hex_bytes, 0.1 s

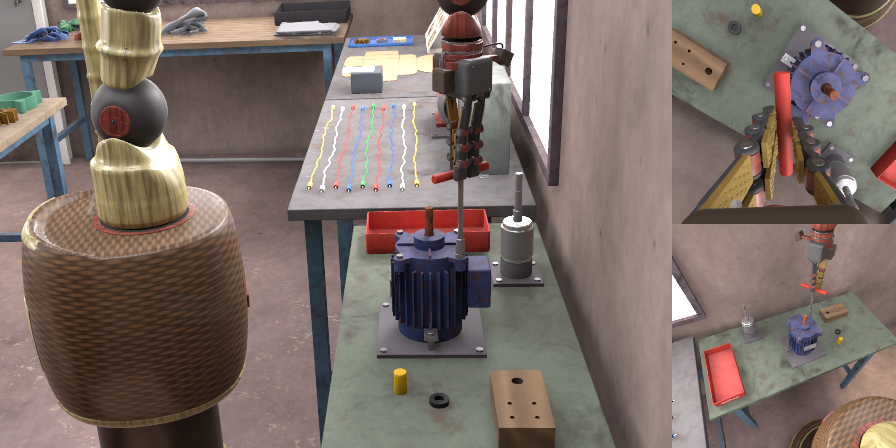R 179 458 1309, 0 100 0, -52 0 86, 13. Base. Camera 796, -2 39 92, 100 5 0

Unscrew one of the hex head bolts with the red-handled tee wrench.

806802800806809561FF7800800800
